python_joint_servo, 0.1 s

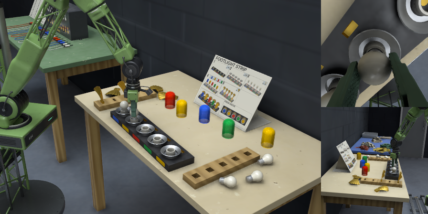R joints -7 27 123 0 30 -5, 680 78 81, 0 0 -100, 21 -98 0, 43. Torso joints 547. Base. Camera 1202 -1546 959, -21 87 -44, 97 23 0
arm.servo_j([-0.126, 0.474, 2.149, -0.003, 0.517, -0.085])
arm.gripper.move(0.043)
torso.move(0.547)
base.move(0.000, 0.000, 0.000)

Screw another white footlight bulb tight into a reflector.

arm.servo_j([-0.122, 0.473, 2.151, 0.014, 0.516, 0.237])
arm.gripper.move(0.041)
